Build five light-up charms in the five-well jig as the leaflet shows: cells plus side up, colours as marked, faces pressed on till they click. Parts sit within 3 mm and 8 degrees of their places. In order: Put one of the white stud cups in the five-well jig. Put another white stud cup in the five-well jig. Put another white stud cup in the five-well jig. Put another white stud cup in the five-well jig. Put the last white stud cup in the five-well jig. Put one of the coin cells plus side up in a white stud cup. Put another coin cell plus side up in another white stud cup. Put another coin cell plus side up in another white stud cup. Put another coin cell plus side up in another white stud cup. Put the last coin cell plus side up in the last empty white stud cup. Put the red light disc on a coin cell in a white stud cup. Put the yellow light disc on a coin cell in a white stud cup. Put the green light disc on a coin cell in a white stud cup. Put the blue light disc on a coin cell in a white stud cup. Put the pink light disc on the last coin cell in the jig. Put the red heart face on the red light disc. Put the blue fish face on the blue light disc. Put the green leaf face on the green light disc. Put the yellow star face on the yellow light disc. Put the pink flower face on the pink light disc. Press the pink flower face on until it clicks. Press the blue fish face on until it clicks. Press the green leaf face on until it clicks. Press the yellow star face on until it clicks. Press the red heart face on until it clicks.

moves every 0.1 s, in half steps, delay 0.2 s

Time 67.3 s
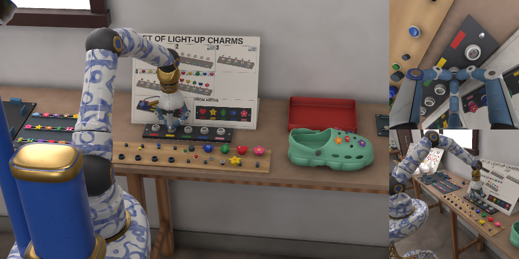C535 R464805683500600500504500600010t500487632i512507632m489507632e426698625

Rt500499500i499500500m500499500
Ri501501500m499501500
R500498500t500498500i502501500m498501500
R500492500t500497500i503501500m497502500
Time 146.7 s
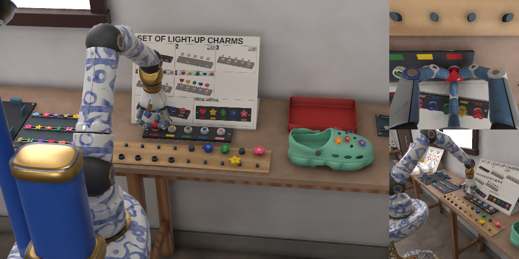C535 R450804685500600508422495562022t500481632i517508633m483509632e428692619

R501500501500500500500i501501500m499501500
R500494500t500498500i502501500m498501500
R501484499t500497500i502502500m497502500
R508472494500504500500t500496500i503502500m497502500
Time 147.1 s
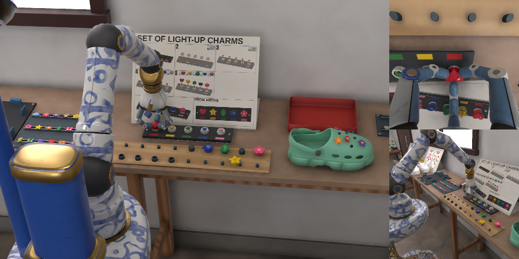C535 R450804686499600508421494562024t500481632i518509633m483509632e429692619

R519464488497510500500i502502500m498502501
R539468473496516502500
R559478459496522502500
R572490449496526502500i500501500
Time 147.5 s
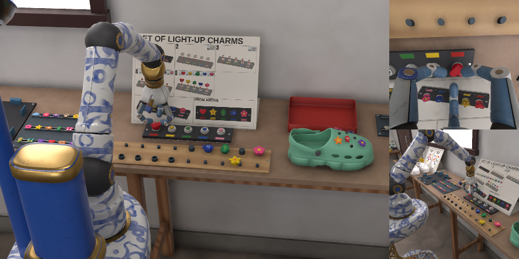C535 R453798684499600507425495565031t500477632i521511633m480511632e429690617

R577500446496528502500
R578504445494528500500
R578506445494528500500
R577506446494526500500
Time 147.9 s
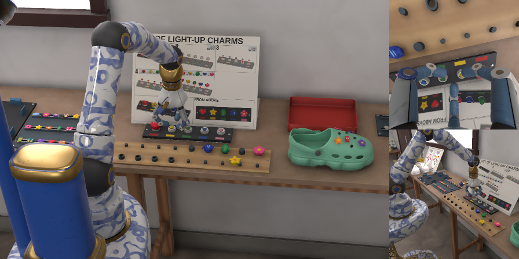C535 R468796673499600504439496579031t500476632i521512633m479512633e434687613

R576506447496526499500
R565504454496522499500
R552504461497518500500
R539502473497514500500
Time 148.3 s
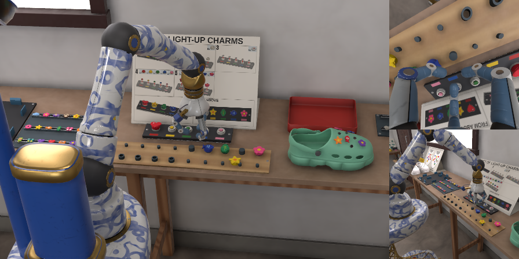C535 R485797661500600501455499589032t500476632i521512633m479512633e440688611

R525500482499510499500
R514500491
hold
R500500500
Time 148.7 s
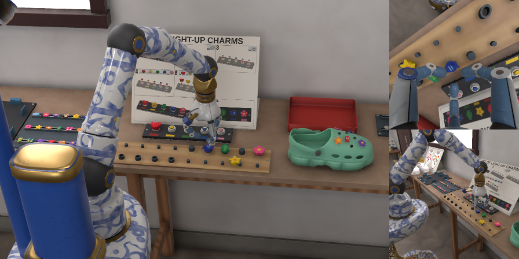C535 R492798656500600500464500593032t500476632i521512633m479512633e443688610

hold
hold
hold
R499512499
R500524497
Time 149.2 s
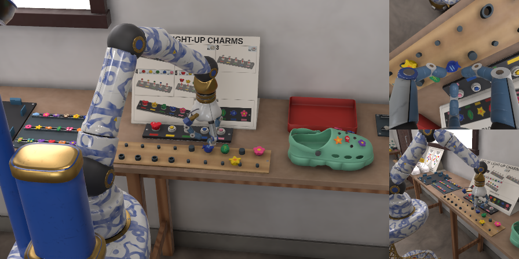C535 R492798655500600500463500593032t500476632i521512633m479512633e444688610

R500528497
R500526497500502500500e501512514
R500522497
R499516499
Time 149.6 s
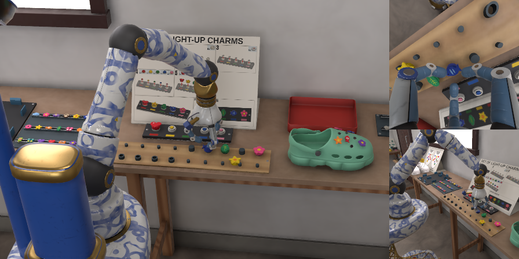C535 R492802655500600500463500593032t500476632i521512633m479512633e445690611

R500510500
R500506500
hold
hold
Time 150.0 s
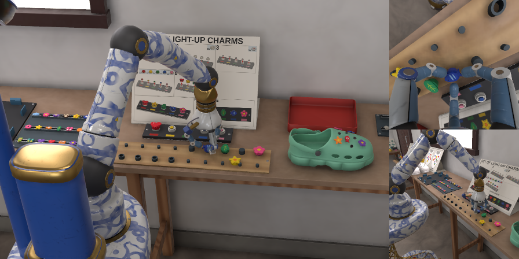C535 R492806655500600500464500593032t500476632i521512633m479512633e445691613

hold
Rt500505501i495497500m504498500
hold
Rm504497500
Rt500500499i499499499m501499499
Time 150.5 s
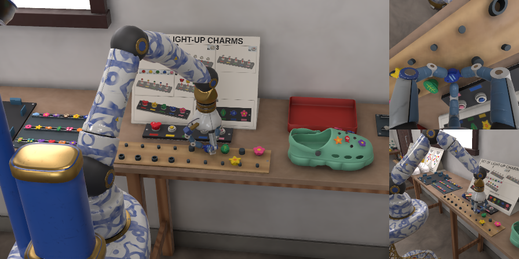C535 R492806655500600500464500593027t500479633i519511633m481511633e445692613

Rt500502497i496498497m504498497
Rt500504497i494497496m506496496
R500496500
R500490500t500503499i497499499m504497498
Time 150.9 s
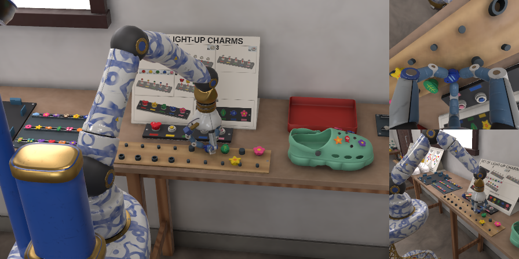C535 R492806655500600500464500593025t500479632i517510632m482510633e445692613

R500478500
R500464503
R498456517
R496454537
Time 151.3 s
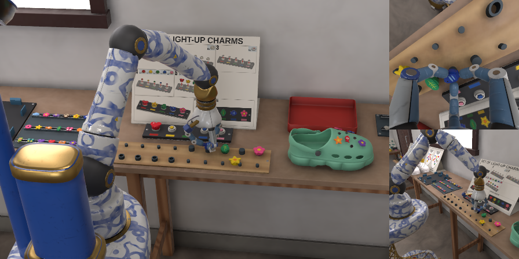C535 R492803655500600500464500593025t500479633i517510632m482510633e444691612

R494462557
R493480572
R493498575t500503498i498498499m504497497
R493506567
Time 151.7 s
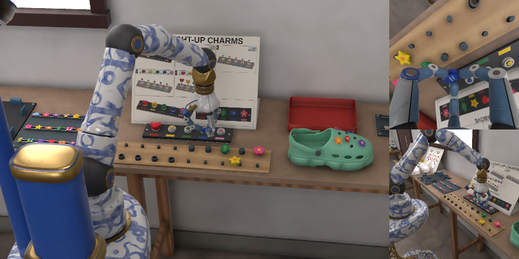C535 R491794664500600500464500593025t500479633i517510632m482510633e442690612

R493506548501498501500
R496502534i497498498
R498500520
Ri497499499
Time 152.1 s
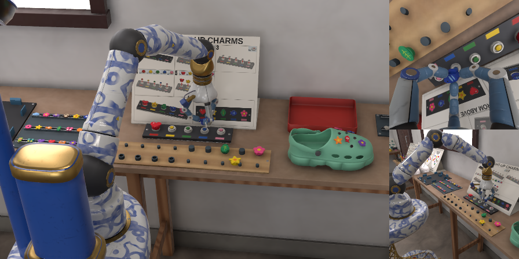C535 R489795677499600499464500593025t500479633i517509633m482510633e443697620

R501500501
hold
hold
R499512499504502496500
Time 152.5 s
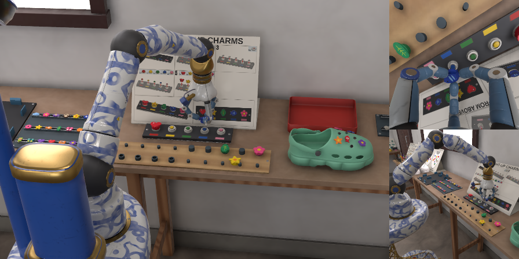C535 R489795678499600500463500593025t500479633i517509633m482510633e443698621

R496522499507504493500
R496526499508504491500
R497524497511504491500
R497522497511504491500
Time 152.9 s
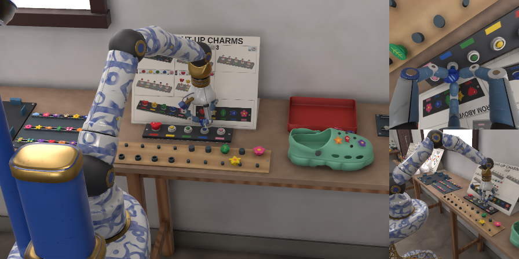C535 R489798678503600503465498594025t500479633i517510633m482510633e442697621

R499518499510504493500i497498498m504496497
R500514500505504494500i498498499m503497498
R500510500
R503506503499500501500
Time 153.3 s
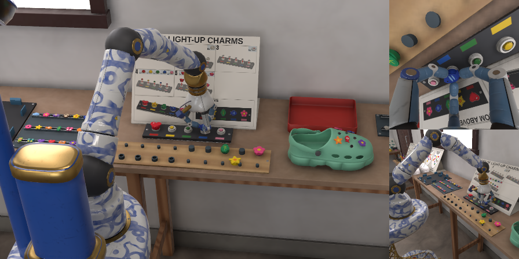C535 R489802678509599510467493594025t500479633i517509633m482510633e440696620

R506504505496500504500
R506502505488500510500
R504502504482500516500i497499498m503496497
R504502501486500512500t500504497i496499498m504496497
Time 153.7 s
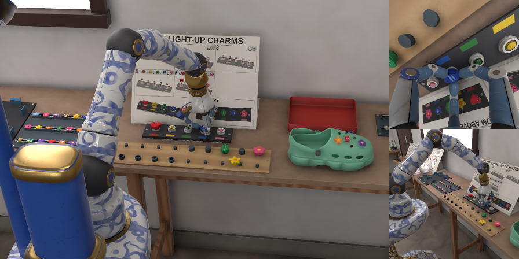C535 R489804679507599508468495595025t500479633i517509633m482510633e441697621

Rt500505497i495498498
hold
hold
Rt500502498i498499499m502498498
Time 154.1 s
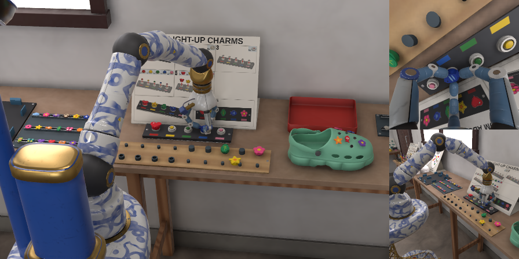C535 R489804679501600500468500595025t500479633i517509632m482510632e444702624

R501500501t500499500i499500500m500499500
Ri501500500m499501500
Rt500498500i502501500m498501500
R501492499t500497500m497502500
R501484499t500497500i502502500m497502500
R505472491i503502500m497502500
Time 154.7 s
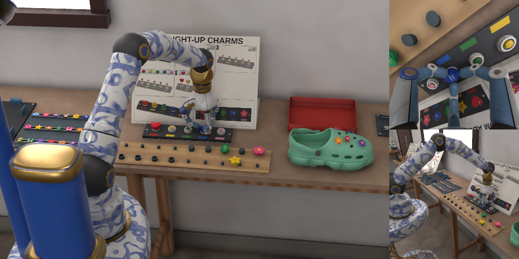C535 R489804679501600500468500595027t500478632i519510632m482510632e444702624

R513464480t500499500
R528468458499498501500
R541482437
R549496426500498500500i500501500e517478470
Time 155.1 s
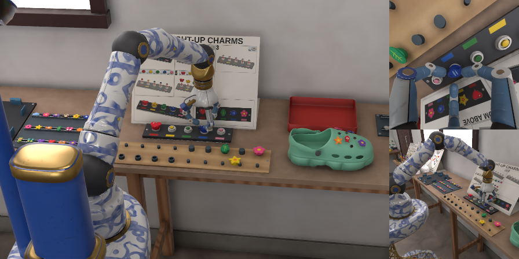C535 R491799677501600500468500595034t500475632i521512632m478512632e444699621

R551502424500498500500e517482472
R544506432500498500500
R537506445500498500500
R527502459
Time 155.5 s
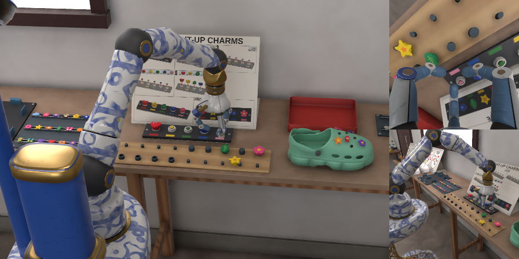C535 R500797662500600500467500594035t500475632i522513632m478512633e448694615

R516500474
R507500487
hold
R501500499
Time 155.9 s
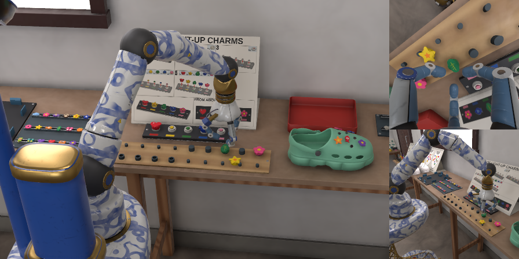C535 R507798653500600500466500594035t500474632i522513632m478512633e451693611

hold
R500502500
R499512501500498500500
R497524500
R499528499500496500500
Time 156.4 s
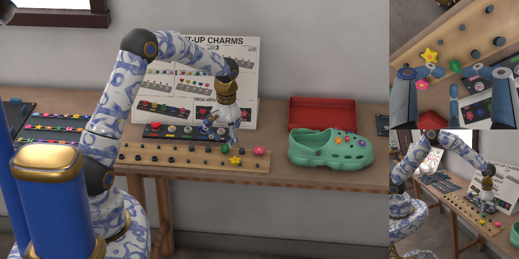C535 R507798652500600500466500594035t500475632i522513632m478512633e451693611

R500528500
R500522500
R499516499
R499510499
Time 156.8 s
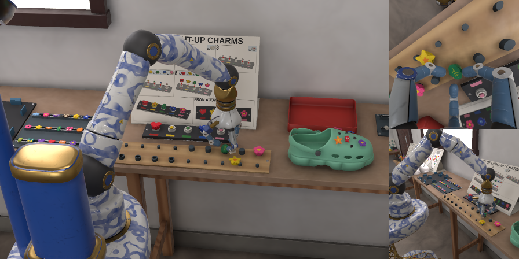C535 R507804652500600500464500593035t500475632i522513632m478512633e453695613

R500506500
hold
R500500500
hold
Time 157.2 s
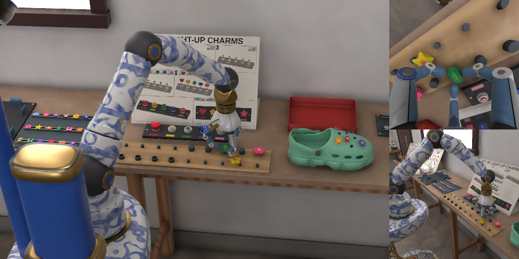C535 R507806652500600500464500593035t500475632i522513632m478512633e453696613

hold
Rt500505500i496498500m504498500
hold
Rt500504500i496497500m504498500
Rt500503500i496497500m504498500
Rt500498500i501500500m504498500
Rt500499499i499499499m501500499
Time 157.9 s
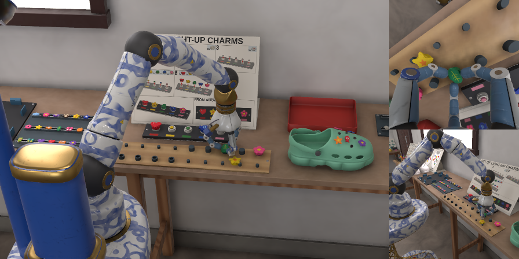C535 R507806652500600500464500593027t500479633i519511633m481511633e453696613

Rt500501499i496498498m503499498
Rt500503499i495498498m503498498
R500496500t500502499i496498498m502499498
R500488500m503499498
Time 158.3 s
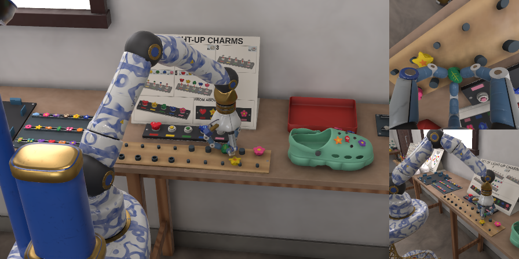C535 R507806652500600500464500593026t500478632i518510633m483510632e453696613

R499474501i496497497
R497458503
R485450513i495498497m502499499
R464450533
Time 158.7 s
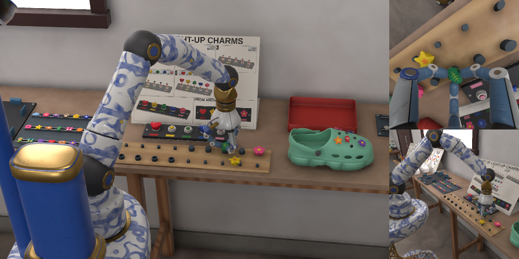C535 R506803652500600500464500593024t500479632i518510633m484509631e453695612

R447462552
R435482562
R429500568
R428508569i495497497
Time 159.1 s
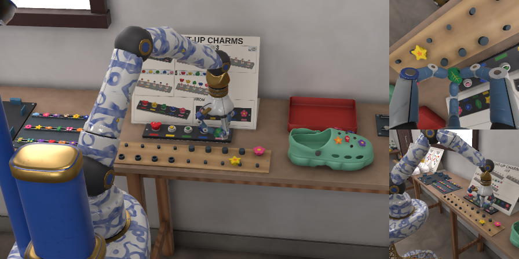C535 R500794659501600500464500593024t500479632i518510633m483509631e447691611

R433508564
R443506553
R455504540m502500500e477512522
R469502528t500502499
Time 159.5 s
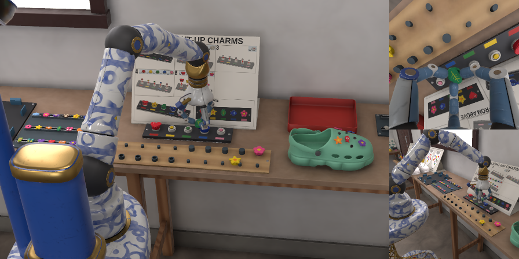C535 R485794673500600500464500593024t500479632i518510633m483509631e440693617

R482500516m503500500
Rm503499499
hold
hold
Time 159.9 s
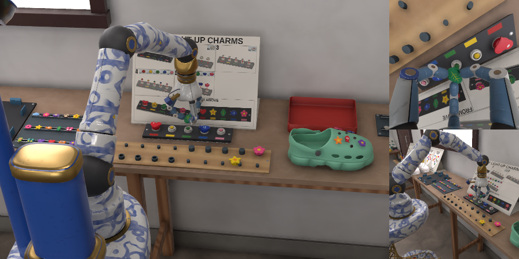C535 R478795680500600500464500593025t500479631i518510633m483510632e436695620

R499512501504500501500i494497496m504499498
R499524501508502500500
R500526500511502500500
R497524500514502499500
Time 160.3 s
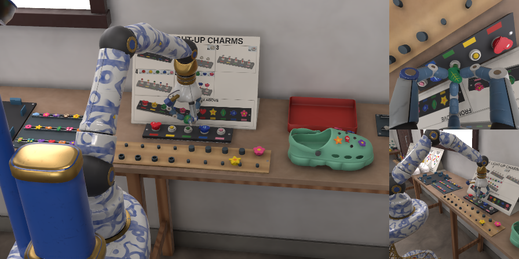C535 R477797680500600502464498593024t500479631i518510633m484509632e437695620

R497522500514502499500
R499518499511504500500i493497496
R501512499507502498500
R501510501503500500500
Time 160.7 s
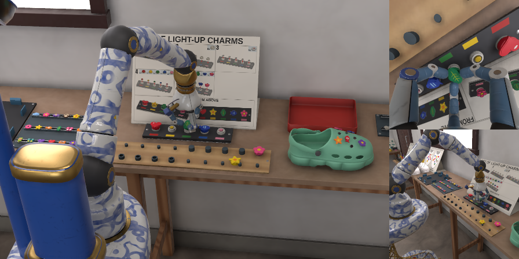C535 R477802680500599511465489593024t500479631i518510633m484509632e438694619

R502506504
R505504507496500504500
R505502507488500510500
R503504503481498515500
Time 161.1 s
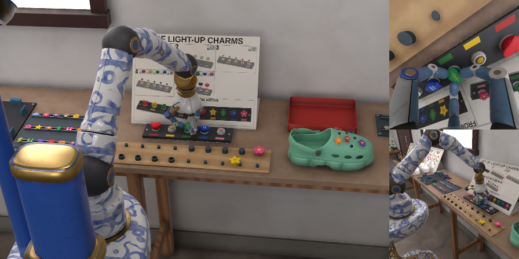C535 R477804681500599513466488593024t500479631i518510633m484509632e439694619

R503502500486498512500
R503502500495500506500
R500502500
hold
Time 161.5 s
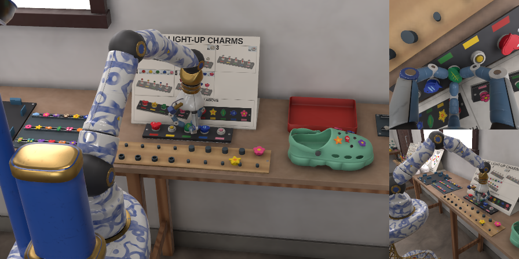C535 R478804681492600503466494594024t500479631i518510633m484509631e442699623

Ri495498497m502500500
Rt500501500i498499499m501500500
R500500500t500499500i501500500m499500500
Rt500498500i501501500m499501500
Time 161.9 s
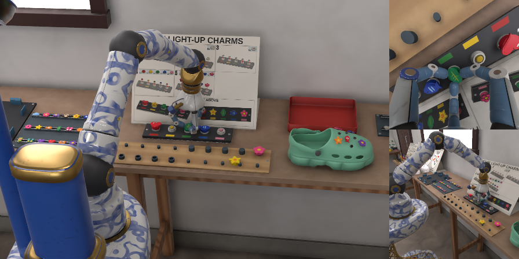C535 R477804681492600503466494594024t500479631i518510633m484509631e442700623

R500498500t500498500i502501500m498501500
R500492500t500497500i503502500m497502500
R501482499t500497500i503502500m496502500
R508472491499502499500m496502501
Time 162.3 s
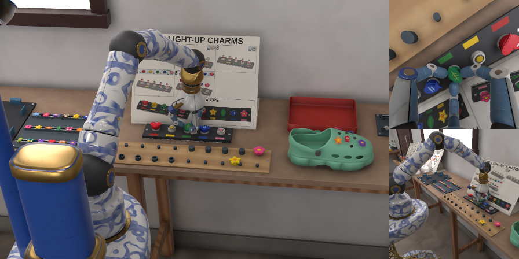C535 R478804681492600503466494594028t500477631i520511633m482510631e442700623

R519466479499506499500t500499501m497502501
R535472459499510499500
R551484441497512497500
R561494431497514497500
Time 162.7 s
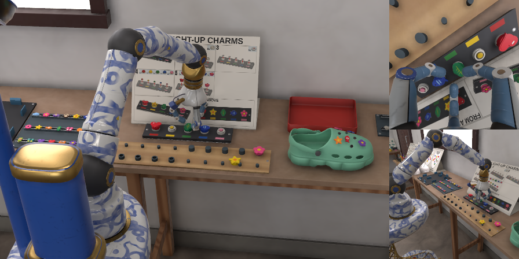C535 R480798678493600503469495595035t500474632i522512633m478512632e442697620

R565500427497514497500
R565504424497516494500
R565506424497516494500
R564506425498516496500
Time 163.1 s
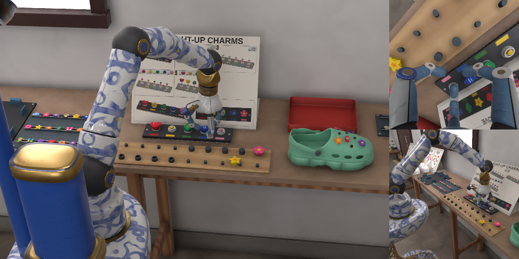C535 R493797663495600502479497598035t500474633i522512633m478513632e446693615

R564506428497514497500e521500486
R556504437497512497500
R543502450497510497500
R531500463498508496500
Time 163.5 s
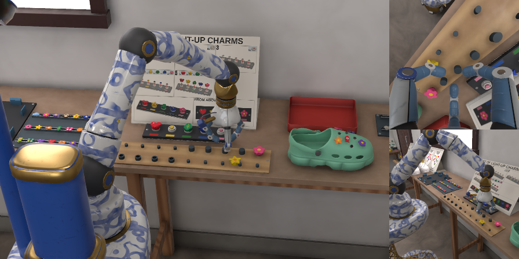C535 R507799647498600501490499599035t500474633i522512633m478513632e451691610

R520500475500506497500
R511500488
R504500496
hold
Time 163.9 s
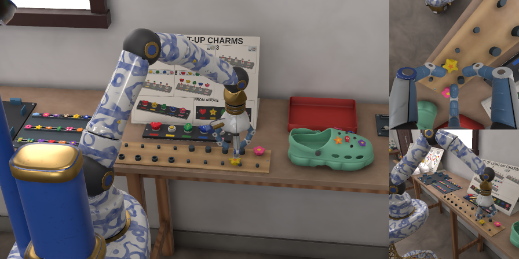C535 R513799640500600501495499600035t500474633i522512633m478513632e453691608

hold
R499512499
R500524497
R500530497497498500500
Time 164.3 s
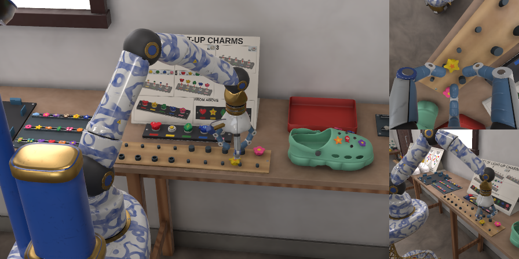C535 R513799640500600501495499600035t500474633i522512633m478513632e454691608

R499530499
R499524499
R499516499
R499510499
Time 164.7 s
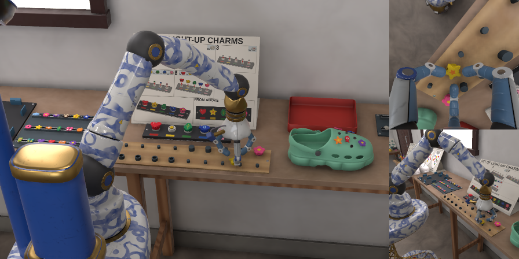C535 R513805640500600499494501600035t500474633i522512633m478513632e455694610

R500506500
hold
R500500500
hold
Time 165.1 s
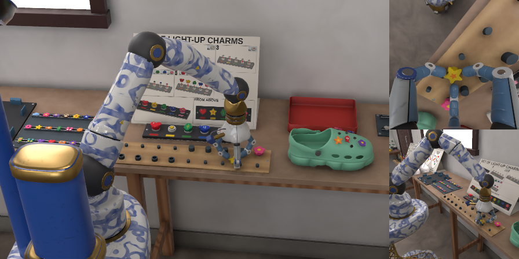C535 R513807639500600499494501600035t500474633i522512633m478513632e456695610

hold
Rt500506500i495498500m504498500
hold
Ri495498500m504498500
Rt500500499i498498498m501499499
Rt500502498i495496496m504497497
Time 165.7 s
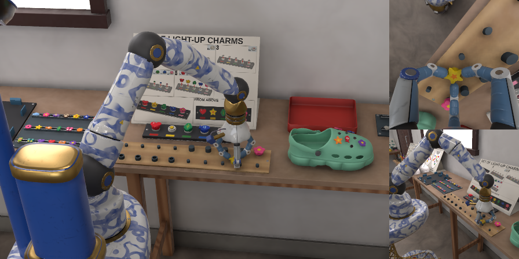C535 R513807639500600499494501600030t500478633i520512634m480512633e456695610

R500502500
R500496500t500504498
R500488500i496497498
R499474501
R497456503
R484444515500504500500
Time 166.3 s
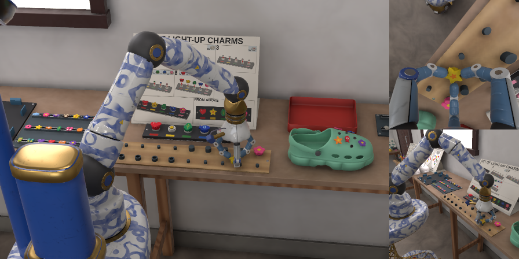C535 R513806639500600499494501600029t500477633i519511632m481511632e456694610

R463442531500506500500
R443456550500508500500
R428478564500508500500
R419498570500510500500
